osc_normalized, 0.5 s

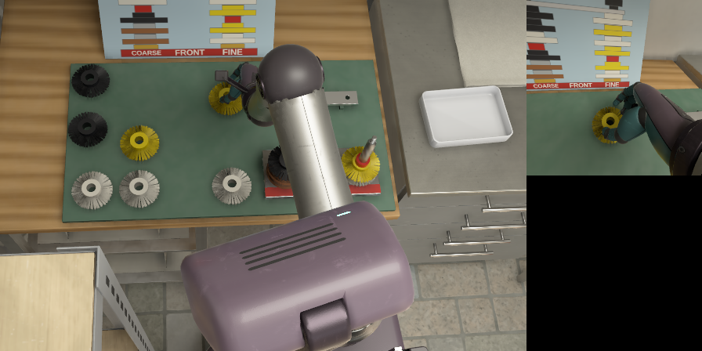R 643 108 72, 24 44 -87, 88 -48 0, 33, tips 15 14 125, 15 80 125, 6 44 74, -10 41 66, -22 39 59. Base. Camera -134 249 1411, 37 -13 -92, -15 -99 8

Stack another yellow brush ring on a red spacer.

[0.003, -0.005, -0.191, 0.000, 0.000, 0.000, 0.32, 0.000, 0.000, 0.000, 0.000, 0.000, 0.000, 0.000, 0.000, 0.000, 0.000, 0.000, 0.000, 0.000, 0.000, 0.000, 0.000, 0.000, 0.000]
